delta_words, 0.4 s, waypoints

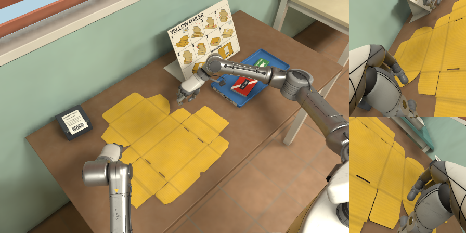R 46 1053 893, -23 97 0, -81 -19 -56, 18, tips 16 26 122, 18 73 123, 7 47 80, -11 43 72. L -215 996 547, -4 99 16, -11 16 -98, 18, tips 15 -25 123, 18 -73 124, 6 -47 80, -11 -43 71. Base. Camera 1901, 0 79 61, 100 0 0

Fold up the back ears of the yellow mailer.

R down 19 tipleft 1 close 3t500504499i500497499m500500500r500500500 L left 7 down 25 away 46 tipaway 2 cw 17 tipleft 2 close 6t500498500i500502500m500500500r501500500 B500501499
